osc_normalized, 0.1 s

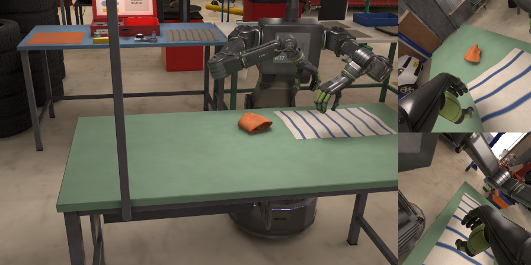R 328 26 919, 1 -1 -100, -15 99 -1, 36, tips 15 21 124, 21 72 126, 4 73 125, -13 73 122, -27 75 109. L 555 56 916, 0 0 -100, -13 99 0, 36, tips 15 -21 124, 21 -72 125, 4 -73 125, -13 -73 122, -28 -75 109. Base. Camera 2073 -458 1529, -90 2 -43, 1 100 1

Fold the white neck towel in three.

[0.000, 0.000, 0.000, 0.000, 0.000, 0.000, 0.25, 0.000, 0.000, 0.000, 0.000, 0.000, 0.000, 0.000, 0.000, 0.000, 0.000, 0.000, 0.000, 0.000, 0.000, 0.000, 0.000, 0.000, 0.000, 0.000, 0.000, 0.000, 0.24, 0.000, 0.000, 0.000, 0.000, 0.000, 0.000, 0.000, 0.000, 0.000, 0.000, 0.000, 0.000, 0.000, 0.000, 0.000, -0.005, 0.041, -0.002]
